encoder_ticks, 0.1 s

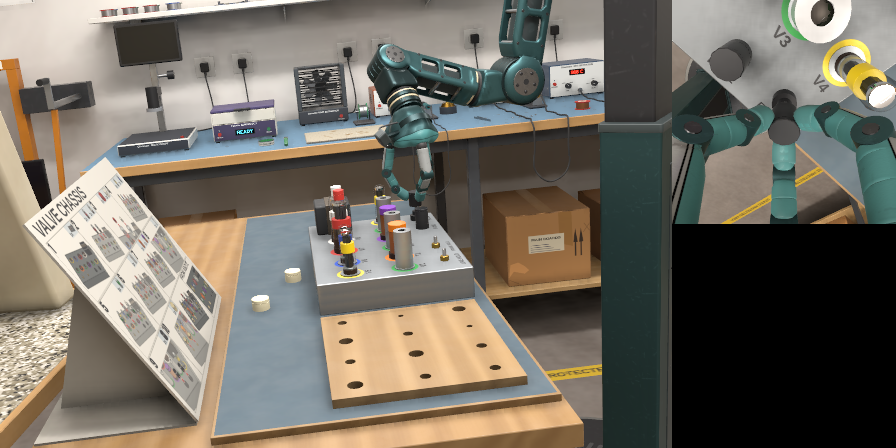R joints -50 4 106 43 -111 97, 224 278 113, 0 0 -100, 85 -53 0, 17, tips 0 -17 152, 15 9 152, -14 8 151. Torso joints 831. Base. Camera -509 1491 452, 59 -77 -26, -81 -58 -10
1484,2092,3256,2536,788,3151,17,0,-17,152,15,9,152,-14,8,151,831,0,0,2048

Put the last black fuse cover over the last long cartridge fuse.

1483,2088,3238,2530,805,3135,3,0,-7,147,-1,0,143,1,1,143,831,0,0,2048
